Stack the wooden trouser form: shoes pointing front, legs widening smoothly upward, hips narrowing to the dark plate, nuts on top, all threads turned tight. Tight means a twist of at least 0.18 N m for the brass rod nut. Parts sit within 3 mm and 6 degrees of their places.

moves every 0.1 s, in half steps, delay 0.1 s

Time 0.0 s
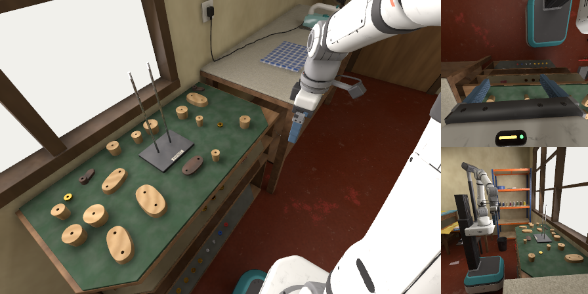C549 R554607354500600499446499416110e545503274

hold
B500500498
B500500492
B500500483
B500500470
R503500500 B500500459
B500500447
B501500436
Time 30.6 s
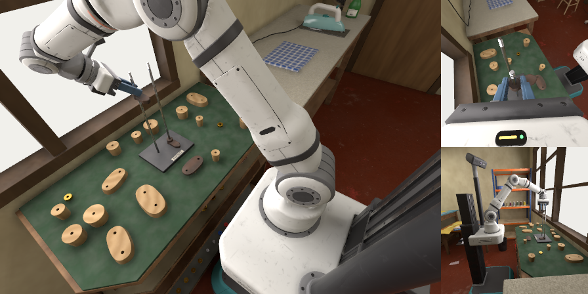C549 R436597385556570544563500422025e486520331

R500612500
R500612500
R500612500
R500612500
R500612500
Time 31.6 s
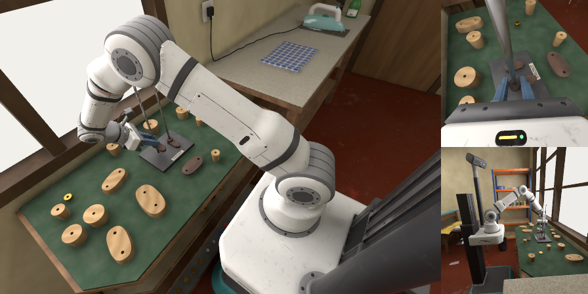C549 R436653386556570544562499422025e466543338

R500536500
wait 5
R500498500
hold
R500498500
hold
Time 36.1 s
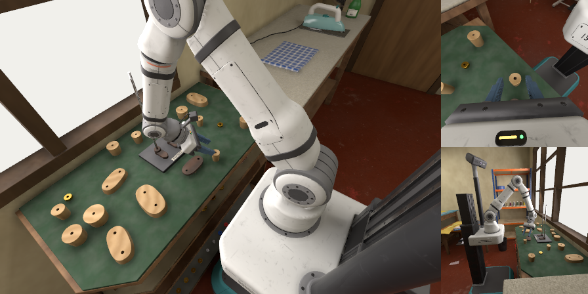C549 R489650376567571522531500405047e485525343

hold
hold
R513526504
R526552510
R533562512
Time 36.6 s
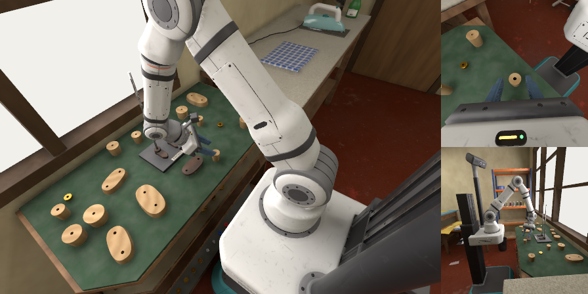C549 R491653376567570522531500405047e485526344

R529552510500500500477
R519534506
R509516503
R501504501
hold
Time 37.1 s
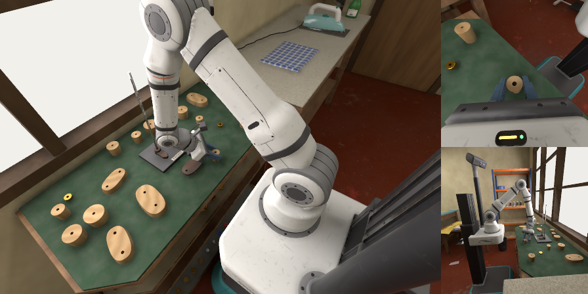C549 R496663378568570522532500405032e480533350

hold
hold
R500500500500500500492
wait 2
R501466499500502500500
R506432497500508500500
R515406492500524500500
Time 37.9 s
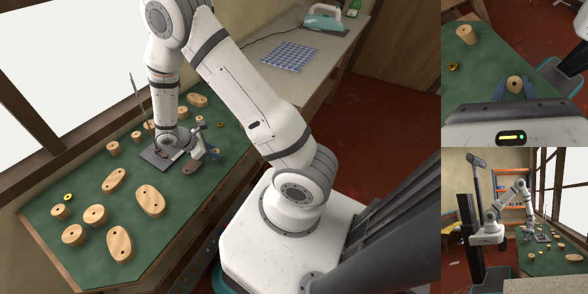C549 R495659378568570522531500405032e481531350

R527400489500540500500
R529394486500554500500
R531392485499564499500
R524394486499570499500
R511396491499570499500
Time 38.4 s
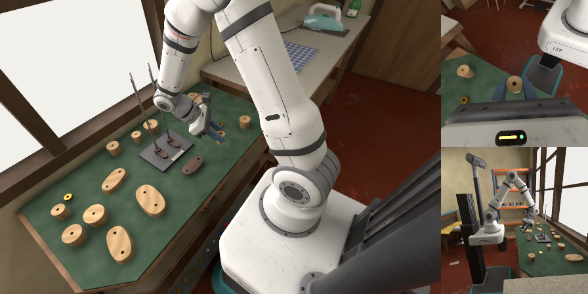C549 R502633375570571493490500400032e500516346

R494398497499570499500
R479400502500570497500
R461404510499570499500
R445406515499570499500
R430410519499568499500
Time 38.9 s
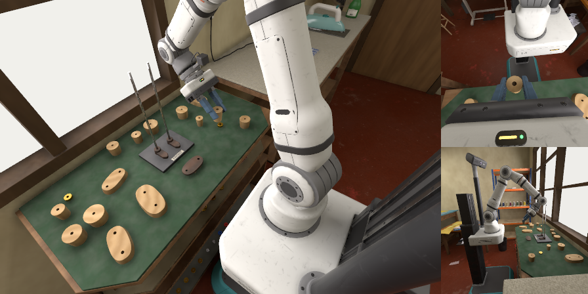C549 R497608375554571454436500424032e513510346

R419416525499566499500
R413422528499564499500
R410424531500564500500
R409424533500562500500
R406426533500562500500
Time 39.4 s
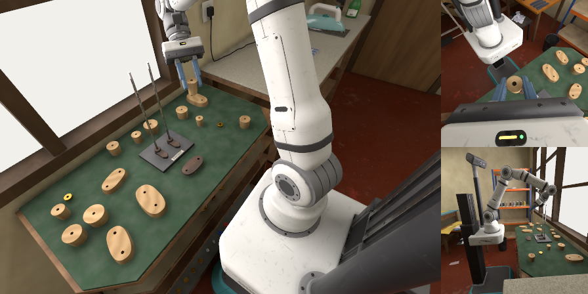C549 R477588382522571433405500469032e515512351

R405430534499562499500
R404432536500562500500
R404436539499560501500
R404446539499558501500
R419472534499548501500
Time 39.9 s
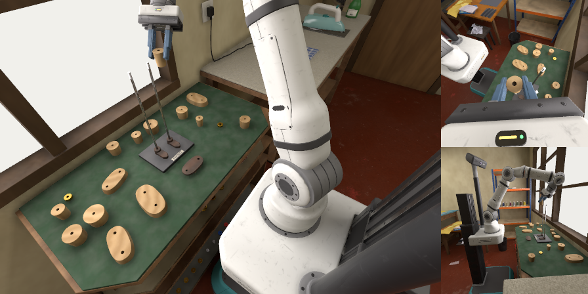C549 R453570391486571430402500520032e514514355

R439496525500536500500
R466506512500520500500
hold
R499502501500502500500
hold
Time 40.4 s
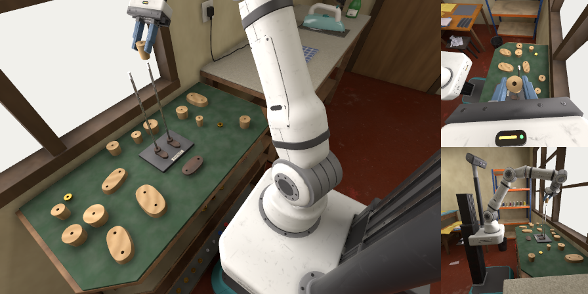C549 R443569395472570435408500540032e512516358

hold
hold
hold
R499502499
hold
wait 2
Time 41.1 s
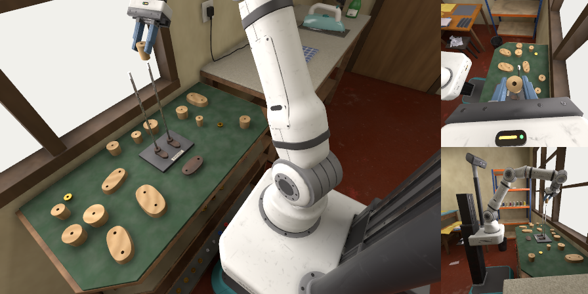C549 R443569395472570435408501540032e512516358

R503510500
R503522500
R501532501
R501540501
R500564500
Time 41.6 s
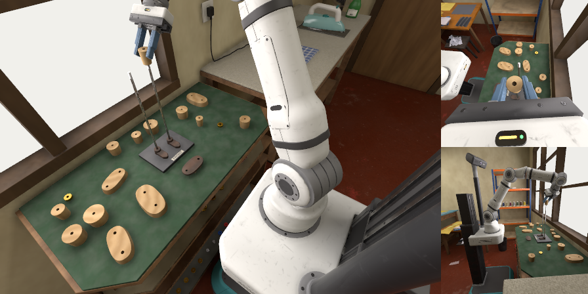C549 R443574395472570435408501540032e512516358

R500588500
R499610501
R499618501
R500622500
R500620500
